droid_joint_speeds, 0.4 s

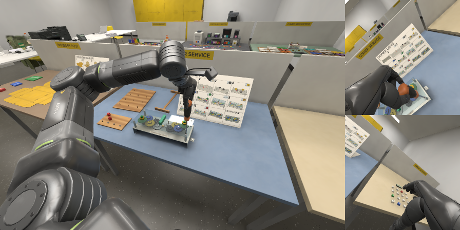R joints -31 64 47 131 58 -53 23, 406 -414 221, 42 2 -91, 91 4 42, 96, tips 15 -12 123, 21 106 124, 4 106 125, -13 107 122, -28 104 102. L joints 107 62 -84 119 71 -88 65, 462 262 289, 0 0 -100, -99 -17 0, 12, tips 15 -26 124, 16 -60 125, 7 -45 62, -11 -43 56, -22 -42 51. Torso joints 288. Base. Head 37 38. Camera 82 49 588, 60 48 -64, 60 -80 -3

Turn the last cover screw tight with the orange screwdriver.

[0.00, 0.00, -0.01, -0.01, 0.00, 0.01, 0.00, 0.00, 0.000, 0.000, 0.000, 0.000, 0.000, 0.000, 0.000, 0.000, 0.000, 0.000, 0.000, 0.000, 0.000, 0.000, 0.000, -0.21, 0.18, 0.16, -0.46, 1.09, 0.65, -2.45, 1.00, 0.000, 0.000, 0.000, 0.000, 0.000, 0.000, 0.000, 0.000, 0.000, 0.000, 0.000, 0.000, 0.000, 0.000, 0.000, 0.002, 0.000, 0.000, 0.000, 0.00, 0.00]
